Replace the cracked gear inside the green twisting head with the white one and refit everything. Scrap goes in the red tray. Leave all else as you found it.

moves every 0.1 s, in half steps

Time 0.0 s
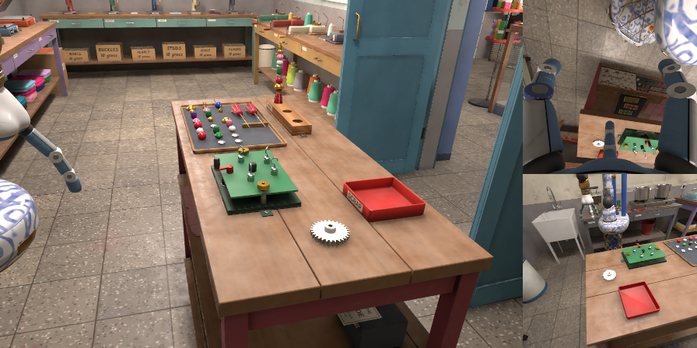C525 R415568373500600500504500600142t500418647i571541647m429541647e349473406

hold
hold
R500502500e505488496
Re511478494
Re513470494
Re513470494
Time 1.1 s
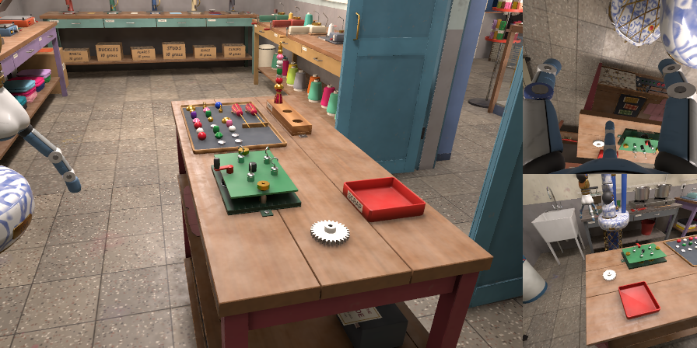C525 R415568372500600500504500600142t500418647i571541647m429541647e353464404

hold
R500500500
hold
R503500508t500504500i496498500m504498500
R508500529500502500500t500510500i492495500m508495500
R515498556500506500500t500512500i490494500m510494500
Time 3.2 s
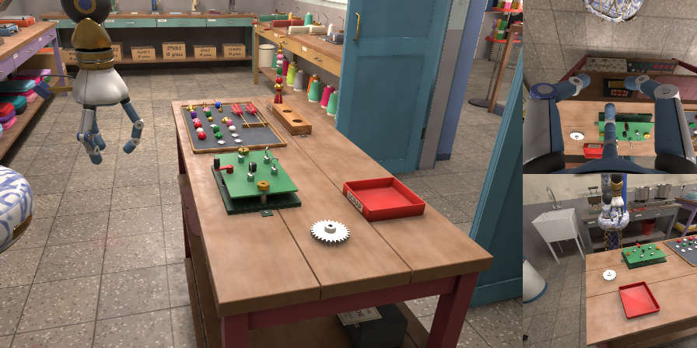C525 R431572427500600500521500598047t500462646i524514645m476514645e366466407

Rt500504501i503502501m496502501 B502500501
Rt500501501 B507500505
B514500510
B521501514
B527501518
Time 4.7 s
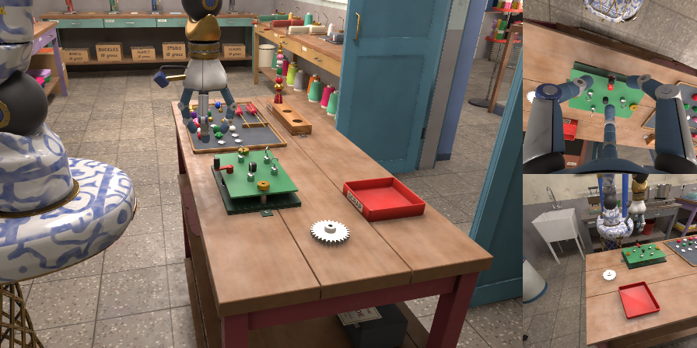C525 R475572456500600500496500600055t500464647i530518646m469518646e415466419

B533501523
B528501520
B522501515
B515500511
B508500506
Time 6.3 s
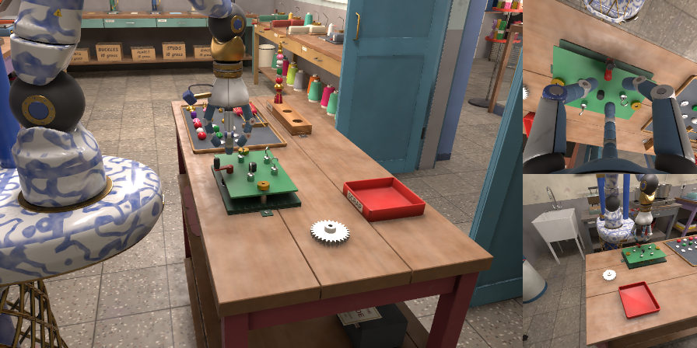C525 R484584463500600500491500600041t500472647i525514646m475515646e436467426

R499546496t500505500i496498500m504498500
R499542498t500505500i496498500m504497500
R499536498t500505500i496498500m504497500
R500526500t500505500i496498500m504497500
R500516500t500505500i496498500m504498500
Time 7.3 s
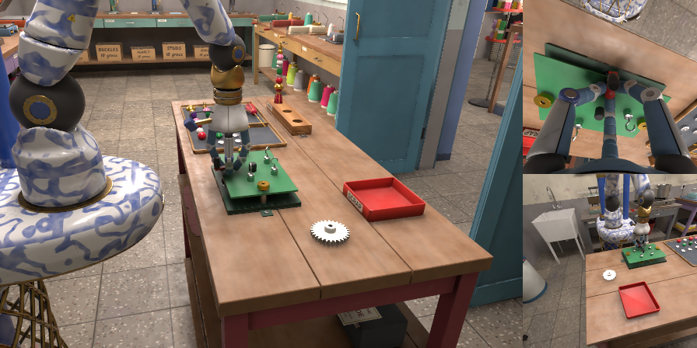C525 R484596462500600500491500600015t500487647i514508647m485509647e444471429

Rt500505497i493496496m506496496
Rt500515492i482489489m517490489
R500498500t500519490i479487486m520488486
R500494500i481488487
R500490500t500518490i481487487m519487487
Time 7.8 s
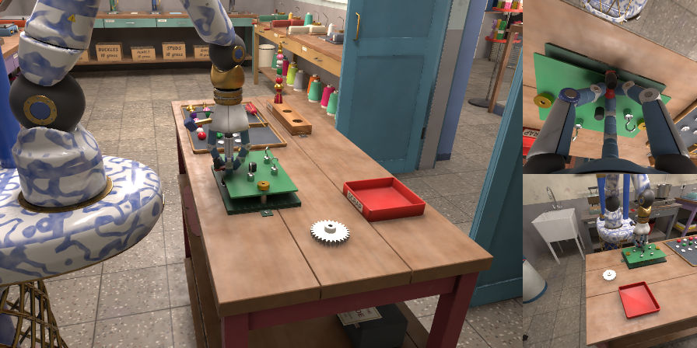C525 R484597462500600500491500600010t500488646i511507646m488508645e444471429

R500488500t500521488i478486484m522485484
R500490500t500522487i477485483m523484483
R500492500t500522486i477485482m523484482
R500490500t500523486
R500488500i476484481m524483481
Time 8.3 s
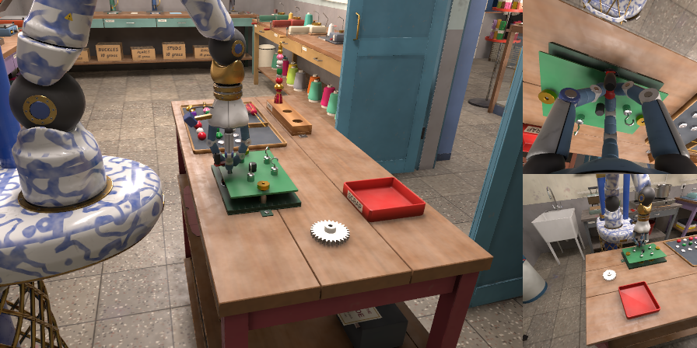C525 R484594462500600500491500600009t500488646i510507645m489508645e442470428

R500488500t500523485
R500488500m524482480
hold
hold
hold
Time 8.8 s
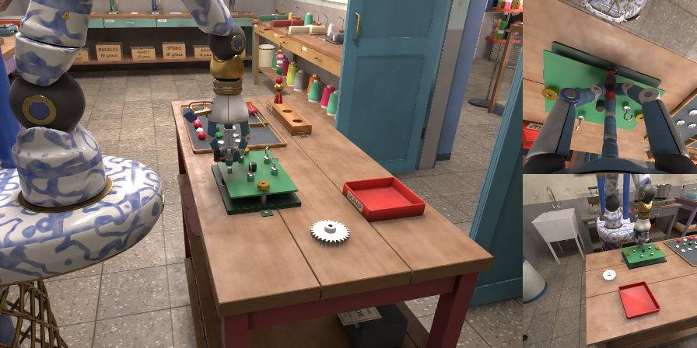C525 R484592462500600500491500600009t500488646i510507645m489507645e441469428

R502478493t500519489i481486486m519484485
R506458481502496499500t500516491i485487489m516486488
R518458447511484494500t500514493i488489492m513488491
R530468416518470492500t500513493i489490493m511489492
R537482398520464489500t500513494i491492494m510490494
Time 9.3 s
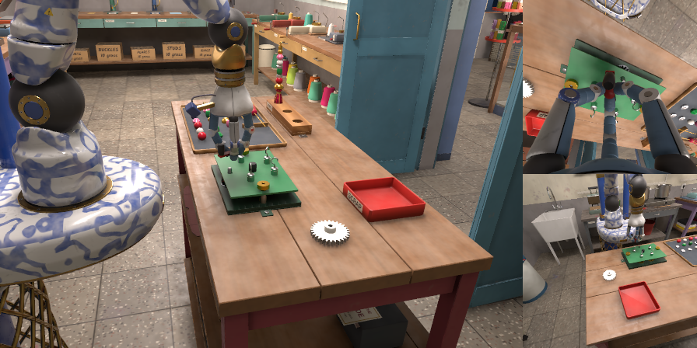C525 R488583452503600508479493598010t500487647i511506645m488506645e431466422

R537494392519462487500t500512494i492492495m509491494
R537500392518464485500m508492495
R538504394516464484500t500511495i493493496
R539522404515462482500m507492495
R540548421514464480500i494493496
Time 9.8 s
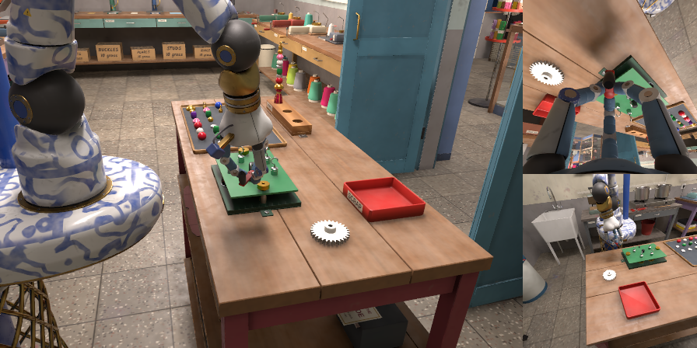C525 R498585424510596528446482582011t500486647i512506646m488506646e434467411

R534576459511474483500m506493496
R526592495507482489500e578548418
R518582515502490493500i494494496e562548428
R511560520501496496500e544538451
R504534518e525524474
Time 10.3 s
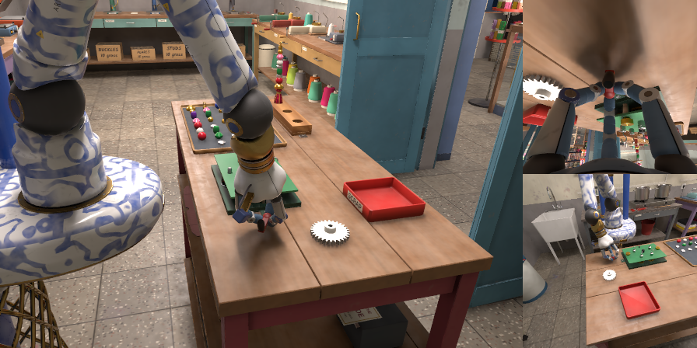C525 R504604420513593536434482572011t500486647i512506646m488506646e452479393

R501516510e511512488
R501506504e504504494
hold
hold
hold
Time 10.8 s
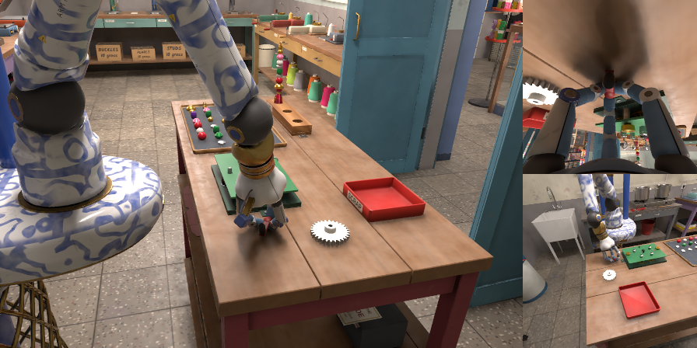C525 R505607422514593535433482572011t500487647i512506646m488506646e454480391

R499500503t500508496i496495497m504495497
R499498503t500503499i498498499m501498499
Rt500499500i500501500m499500500e497502492
R500496500t500499500i501500500m499501500
Rt500498500i502500500m499501500
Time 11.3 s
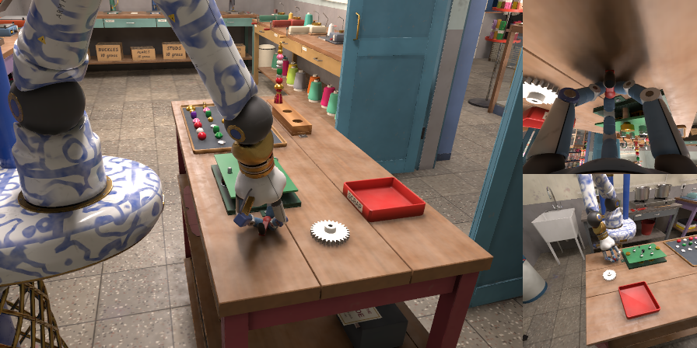C525 R505607422514593535433482572014t500485647i514507646m486507646e453480390

R500496500t500498500i502501500m498501500e495500491
R499496498t500493499i505503499m495503500
R499492496t500488499i509506500m490506500
R497478492t500488500i510507501m489507501e478490493
R495458487m493505501e460480495
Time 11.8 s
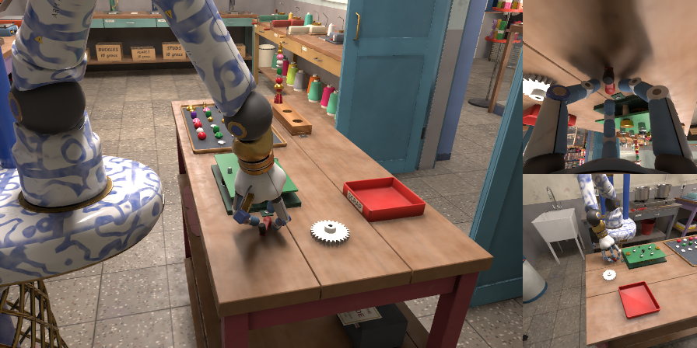C525 R504605421514593535433482572031t500476646i520511646m480511646e450479389

R487432481500502500500e441464518
R483412487497506503500i502501500m499501500
R477414519493516511500
R475428557489524517500
R475458589487528517500
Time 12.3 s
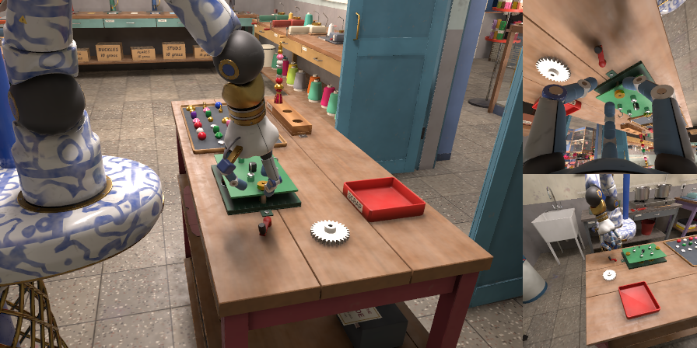C525 R500584424512595528443483580043t500470647i526515647m475515647e434468404

R478484607486530515500
R479498613486530515500
R481500617486530513500
R478500615486530513500
R478500615487532511500
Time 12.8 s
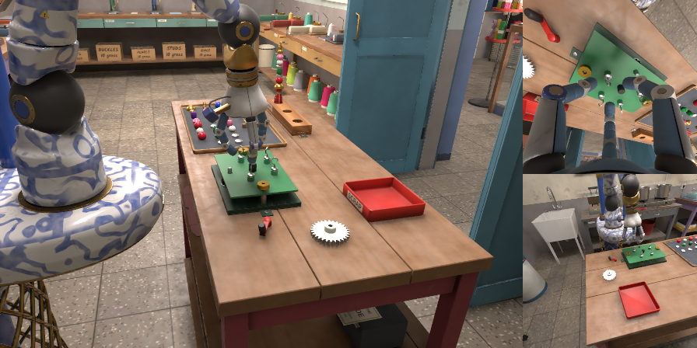C525 R494582453505599511469491595043t500470647i526515647m474515647e436467418

R481504610486532509500
R482508601486528509500
R485516575490520508500
R490522546495512504500
R496514520
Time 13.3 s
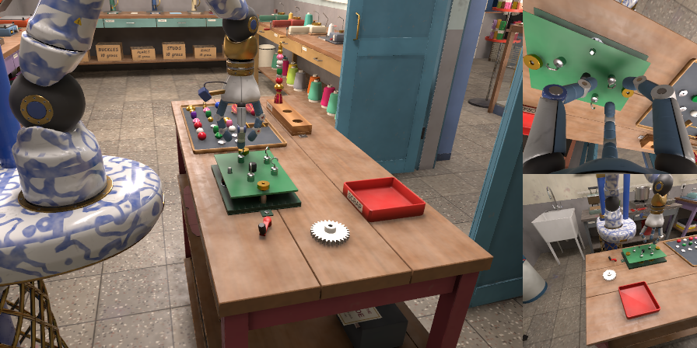C525 R490585476500600499491501600043t500470647i526515647m474515647e447472428

hold
hold
R499500498
hold
hold
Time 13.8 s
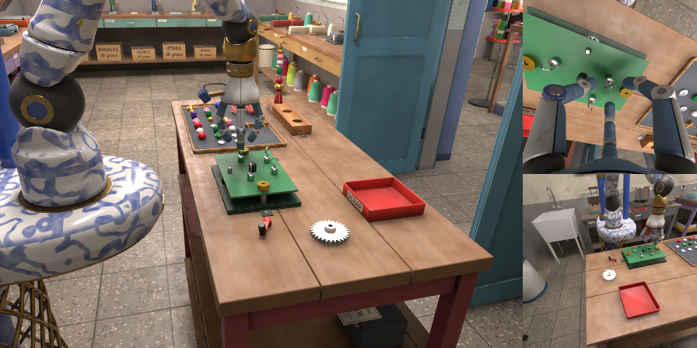C525 R490586476500600500491500600043t500470647i526515647m474515647e448472428

R500512500t500504500i497498500m502499500
R502528499t500506500i495497500m504498500
R502536499500502500500t500506500m504498500
R500538500t500506500i495497500m504498500
R500534500t500506500i495497500m504498500
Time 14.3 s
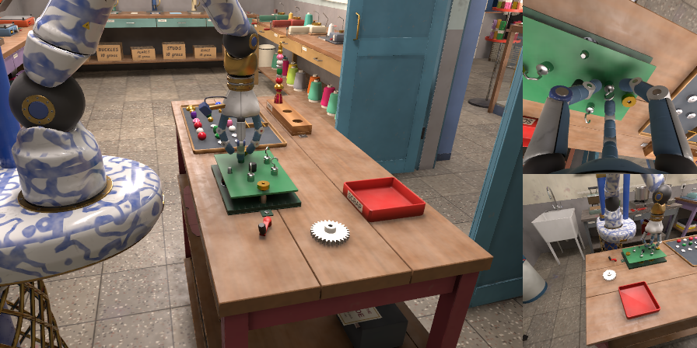C525 R490594476500600500492500600030t500478647i520512647m479512647e452475430

R500526500t500506500i495497500m504498500
R500516500t500506500i495497500m504497500
R500510500t500506500i495497500m504497500
Rt500506500i495497500m504497500
Rt500501500i495497500m505498500
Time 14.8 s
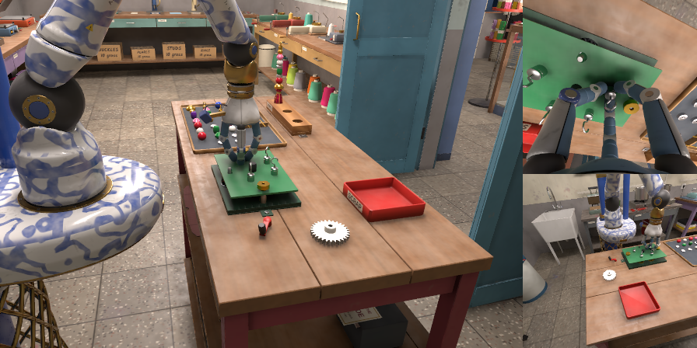C525 R490597476500600500492500600016t500487647i514508647m484509647e455476432

Ri495497500m505498500
Rt500502499i498499499m501500499
R500502500t500513494i486493492m513493493
Rt500523487i475486481m524486483
R500498500t500528481i468482472m532482474
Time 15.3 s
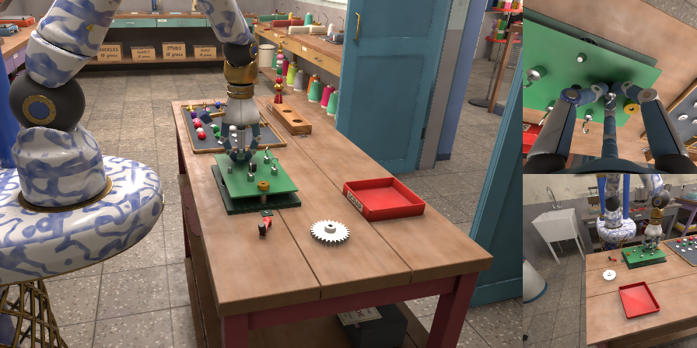C525 R490597476500600500492500600009t500489646i511506646m487507646e455477432

R500494500t500526482i469482473
R501492502t500526483
R501490502t500525484
R500488500i469484474
R498488501i468489475m530480474
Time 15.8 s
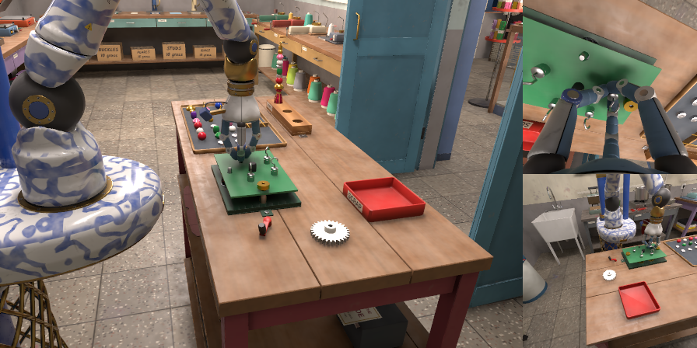C525 R490596476500600500492500600007t500492645i510497643m489512646e454476431

R499488503i470496480m528475473
R498490501i473494481m518484483
R500488500i473493480
R500488500t500495504i501510505m489500507
Rt500497504i498509505m492498507
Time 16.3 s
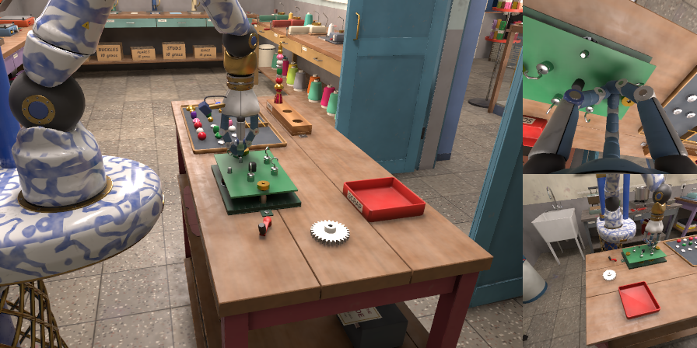C525 R490593477500600500492500600000t500495644i510496643m500506641e452475430

Rt500499503
Rt500503501i494503501m500497502
Rt500503499i495499498m502497499
Rt500505498i493497497m505496497
Rt500506497m505496497
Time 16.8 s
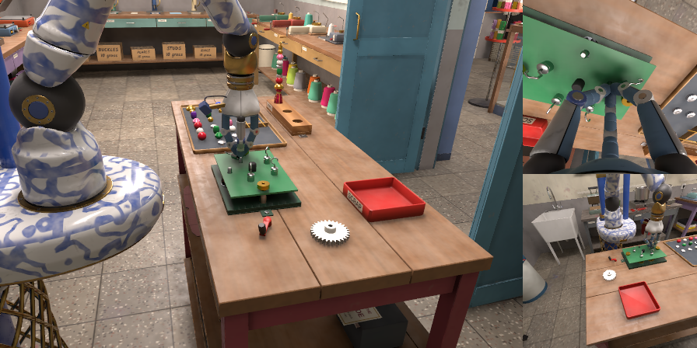C525 R490592477500600500492500600000t500493647i508504647m494505647e452475430

hold
hold
hold
hold
hold
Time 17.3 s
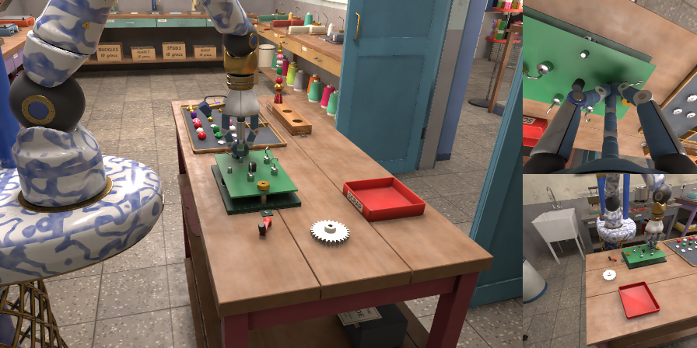C525 R490592477500600500492500600000t500494647i507504647m494505647e452475430

hold
hold
hold
Rt500504498
hold
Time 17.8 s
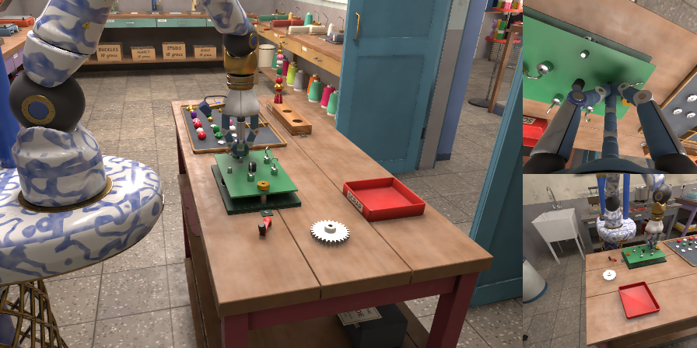C525 R490592477500600500492500600000t500494647i507504647m494505647e452475430

hold
hold
R499488503500512500500i495498497
R496480508500528500500t500497499i501501498m498500499
R492480513500554500500t500485500i511507500m488506500
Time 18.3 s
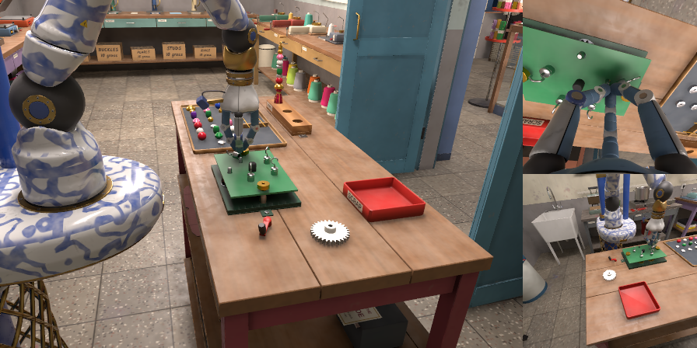C525 R489590478500600500507500600002t500492647i508504646m493505646e450474431

R491486518500578500500t500479500i516510500m482509500
R491492522501588502500t500483500i515509501
R492496520501582502500
R496498512498550501500i504502500
R498498505500518500500
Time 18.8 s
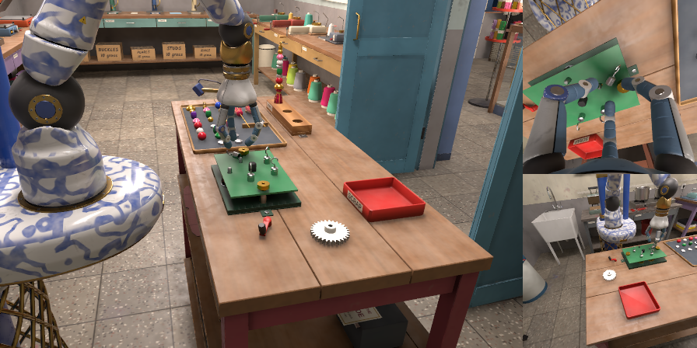C525 R487588482500600500563500577039t500472647i524514647m476514647e447473435

hold
hold
hold
R503510501498496501500t500503500i497498500m503498500
R503520501498492501500t500504499i495497498m505497498
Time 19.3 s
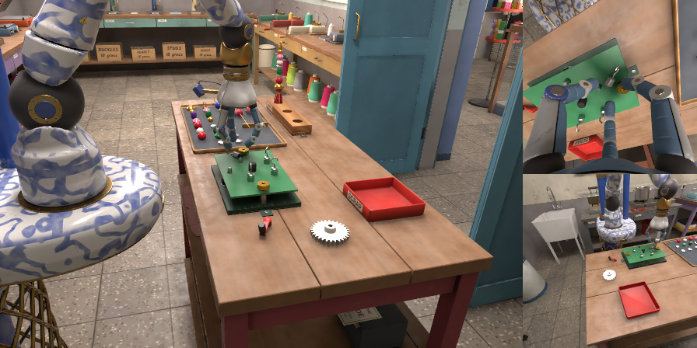C525 R487589482500600500563500578037t500473647i523513647m477513647e447473436

R503528501t500513495i484491493m516491493
R500532500t500503499i496498499m504498499
R500528500t500510497i488493495m512493495
R500522500t500495503i507504504m493504504
R499514498i507504503
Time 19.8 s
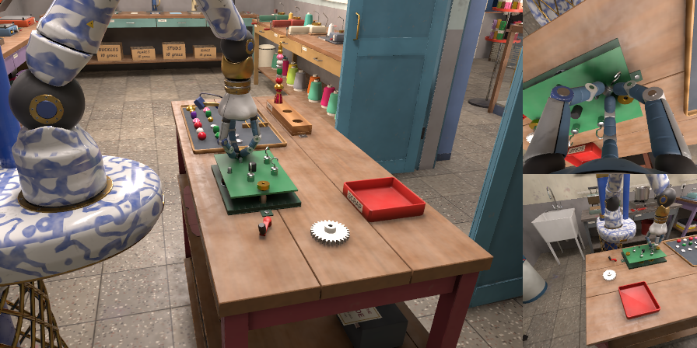C525 R488597482500600499562501579020t500480645i515509645m485508644e452476438

R499508498i510506504
R500504500i504502501m496502501
Rt500499500
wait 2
Rt500502500i498499500m501499500
Rt500505500i496498500m503498500
hold
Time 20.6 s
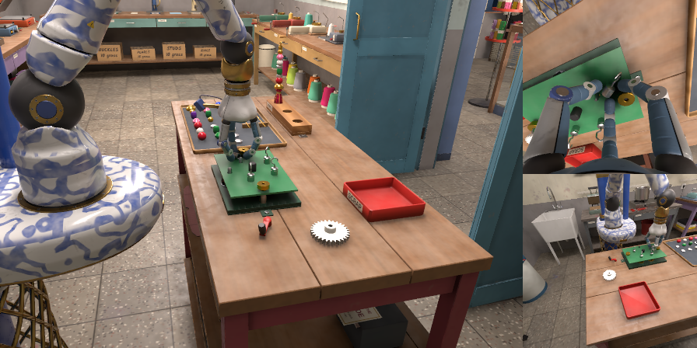C525 R488597482500600499562500579026t500480646i518511646m482510646e452476439

Rt500505500i496498500m504498500
Rt500505500i496498500m504498500
Ri496498500
Rt500505500i496498500m504498500
Rt500499500i501500500m504498500
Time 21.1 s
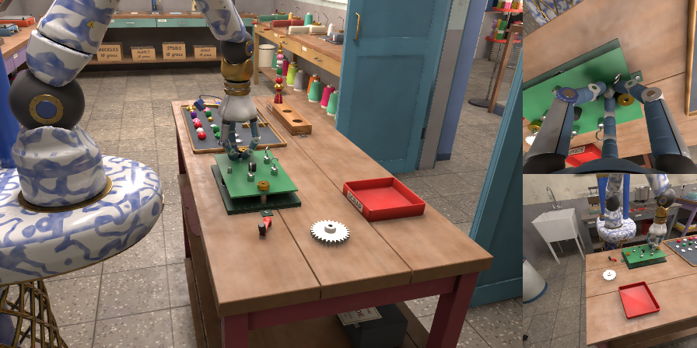C525 R488597483500600500562500579016t500485647i515509647m486508647e452476439

Rt500501499i498499499m501499499
Rt500505498i493496497m505497497
Rt500509496i489494494m508496495
Rt500509496i488493494m510495495
hold
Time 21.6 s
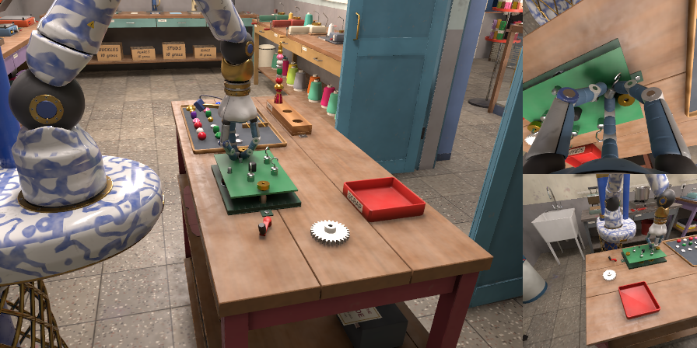C525 R488597482500600500562500579014t500486646i514508646m487507646e452476439

hold
hold
hold
hold
Rm508499496
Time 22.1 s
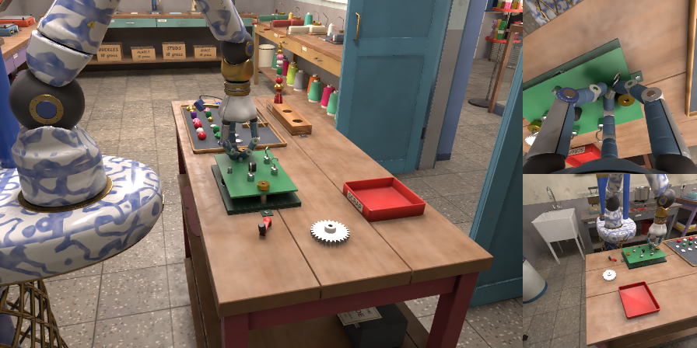C525 R488597482500600500562500579012t500487646i514509646m488505645e452476439

hold
hold
R500498500t500506497m508500497
R500492500
R500484500
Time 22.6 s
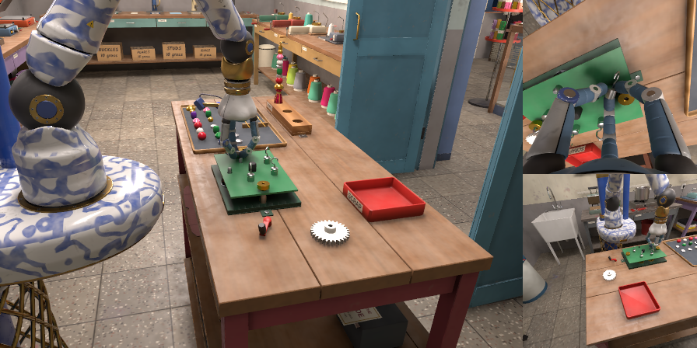C525 R488596482500600499562501579012t500488645i515509647m489505645e452476438

R500474500
R500468500i488492493m508501497
R500476500
hold
hold
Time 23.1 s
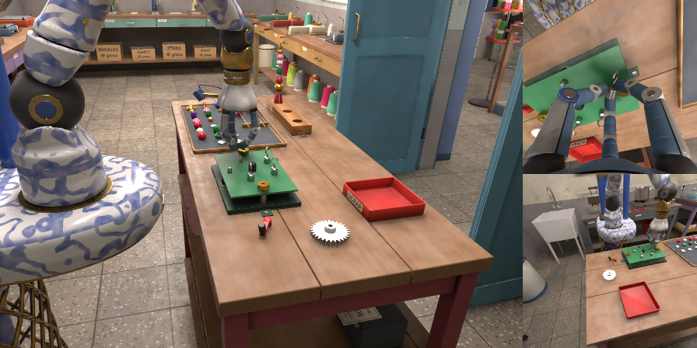C525 R488591482500600500562500579012t500488645i516508647m490507645e449474436

hold
hold
R517484507500504500500
R539472514500512500500
R567476523500524500500
R592488534500534500500t501504498i486493493m506500498
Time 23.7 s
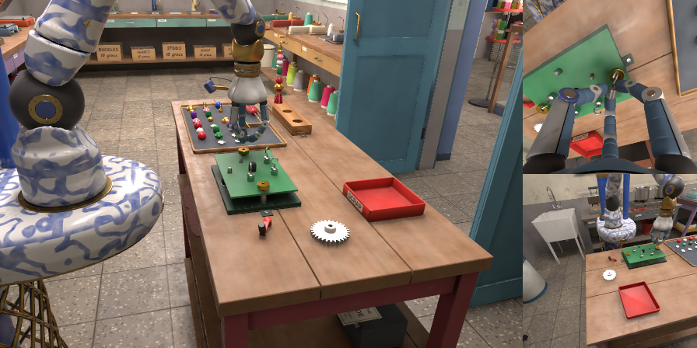C525 R493587485500600499567501575012t500488645i516508647m490507645e451476438

R605496540500538500500
R605502540502538499500
R600516538501538497500
R592538534501538497500
R570568527499532498500
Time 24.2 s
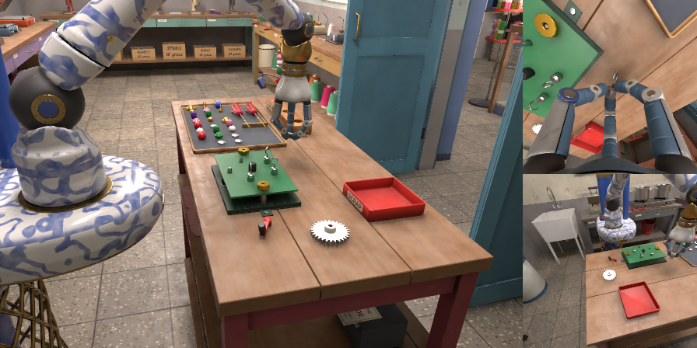C525 R523590495499600500590501544012t500488645i515509647m489507645e468492448

R543586515499522498500
R520578508501510497500
R507556502
R500532500
R498516501t501504499i486492492
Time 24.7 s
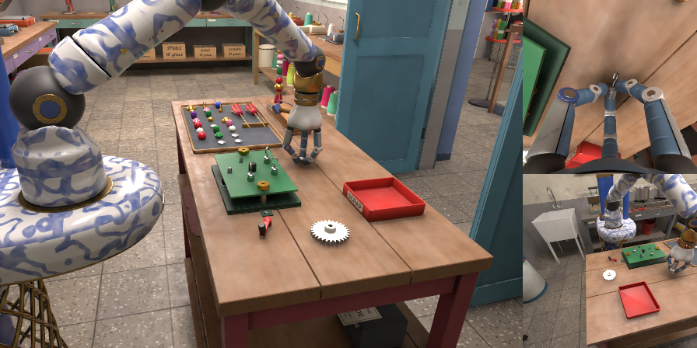C525 R529607498500600499594500535012t500488645i515509647m489507645e475503453

R498506501
hold
hold
Rt500502499i493496497m504500499
R499500498t500500499i499500500m501500500
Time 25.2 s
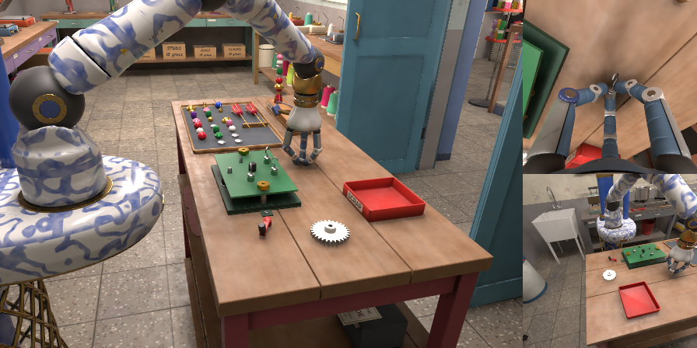C525 R529607498501600500594500535013t500487646i515508646m488507646e475503453

Rt500499500i501500500m499500500
R500498500t500498500i501501500m499501500
R500494500t500498500i502501500m498502500
R498488501t500497500i502501500m498502500
R498478501t500490500i507504500m492505500
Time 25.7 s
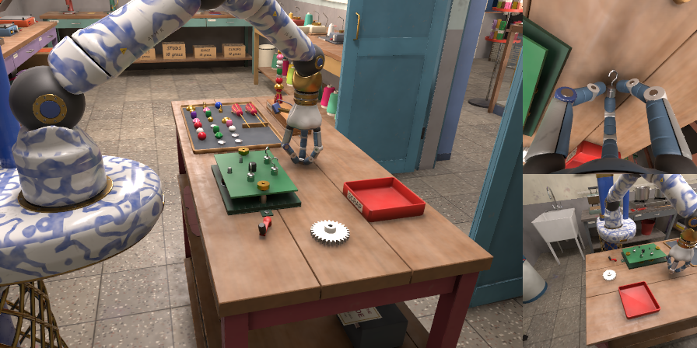C525 R528606497500600500594500535020t500484646i518510646m485509646e474502453

R500470500t500490501i506504500
R502462499i504502500m494503500
R500458500i501501500
R500466500
R500476500t500499500m499501501
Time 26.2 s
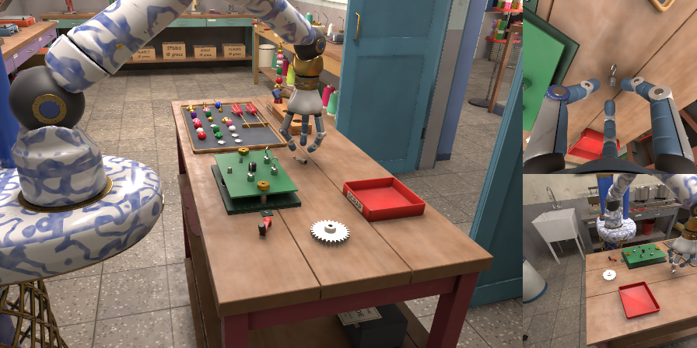C525 R529596498501600500594500535035t500475647i523513646m479512646e472498451

hold
R500496500
hold
hold
hold
R496506506500470500500t500501500i499500500m501499500
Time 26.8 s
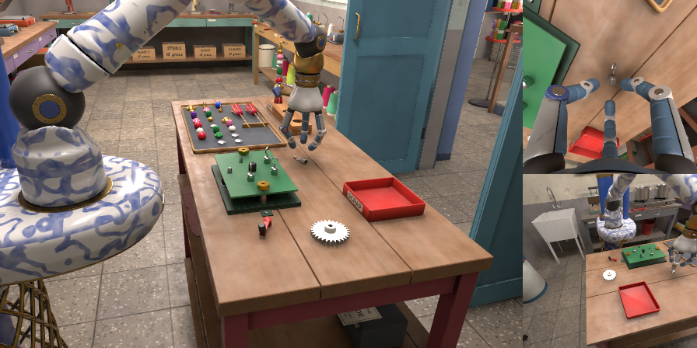C525 R529595498500600500594500535036t500474647i522513646m478513647e471498451

R493514511500438500500e515512488
R493516515500422500500
R491514516502420499500
R491514516502420499500
R493518515502426499500
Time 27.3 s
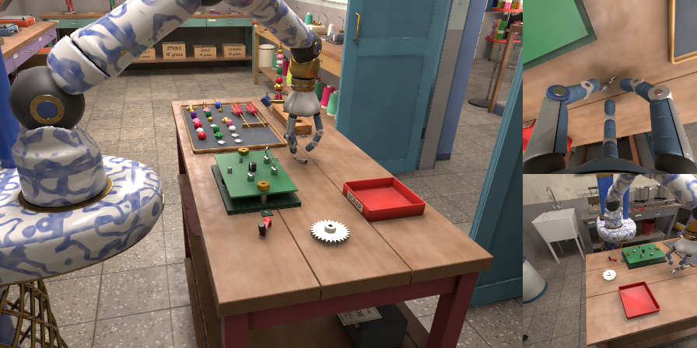C525 R526599501500600500551500586034t500475647i522513646m479512647e475501449

R497524510500454500500
R497530503500484500500
R498528501
R500522500
R500516500500500500500
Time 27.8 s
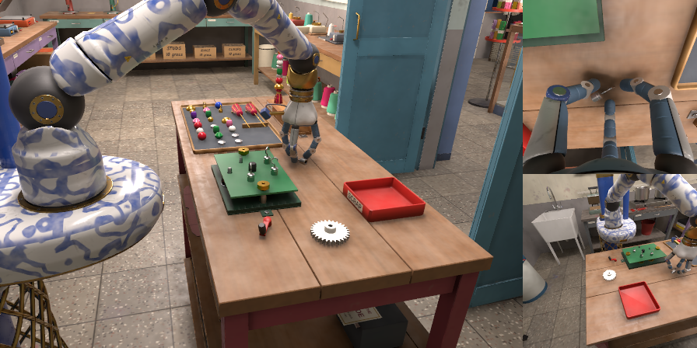C525 R526606503500600500532500595034t500475647i522513646m479512647e478505450

R500508500
R500502500
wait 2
R499502498t500505500i496497500m505497500
hold
Rt500505500i496497500
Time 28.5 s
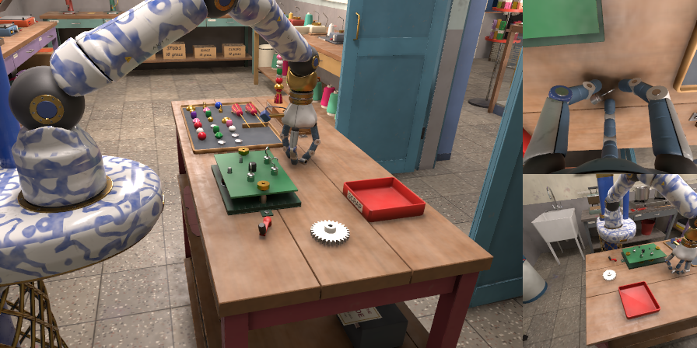C525 R526607503500600500532500595027t500479647i519511647m481511647e478505450

Rt500505500i496498500m505497500
Rt500505500i496498500m505497500
Rt500505500i496498500m505497500
Rt500505500i496497500m505497500
Rt500505500i496497500m505497500
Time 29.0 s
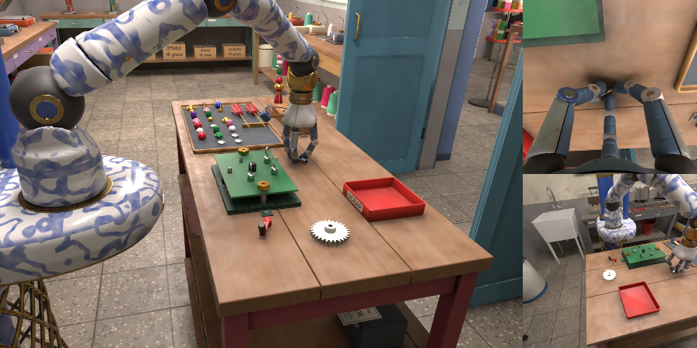C525 R526607503500600500532500595015t500485647i514508647m487507647e478506450

Rt500505500i496497500m505497500
Rt500505500i498499500m505497500
Rt500500499i500500499m503498500
Rt500504498i494497497m505497497
Rt500506497i491495496m507496495
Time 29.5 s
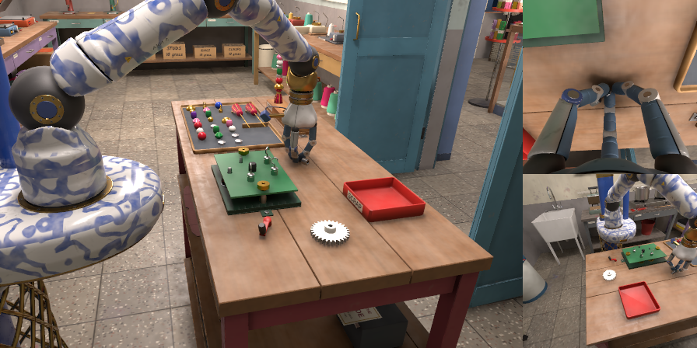C525 R526607503500600500532500595004t500490646i511506646m493504647e478506450

hold
Rm505497497
hold
Rt500503499i496497498m503499499
hold
hold
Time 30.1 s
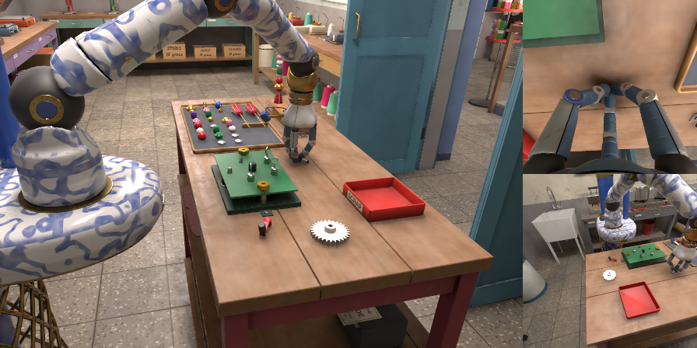C525 R526608503500600500532500595001t500492646i509506646m494503646e478506450

Rm503498498
hold
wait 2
Ri495496497
R500498500
R500492500
